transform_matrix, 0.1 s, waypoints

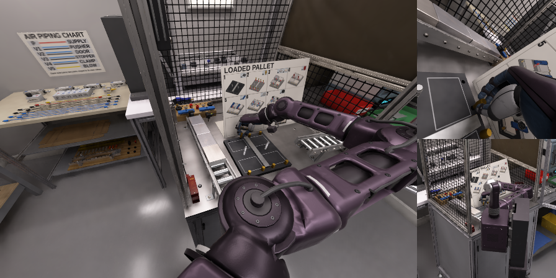R 192 -550 49, 17 0 -99, 98 -5 17, 5, tips 13 30 105, 20 48 105, 5 47 105, -8 35 49, -18 34 44. Base. Head -60 43. Camera 89 -75 448, 36 -63 -68, -87 -50 0
matrix: 0.051 0.985 0.165 0.192 0.999 -0.051 -0.005 -0.550 0.004 0.166 -0.986 0.049; gripper: 0.005; thumb: 0.013 0.030 0.105; index: 0.020 0.048 0.105; middle: 0.005 0.047 0.105; ring: -0.008 0.035 0.049; little: -0.018 0.034 0.044
base: 0.000 0.000 0.000
head: -1.050 0.751

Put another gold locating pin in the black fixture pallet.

matrix: 0.050 0.988 0.149 0.192 0.999 -0.050 -0.006 -0.550 0.002 0.149 -0.989 0.047; gripper: 0.000; thumb: 0.013 0.035 0.103; index: 0.019 0.045 0.104; middle: 0.005 0.044 0.104; ring: -0.008 0.036 0.048
base: 0.000 0.000 0.001
head: -1.044 0.750
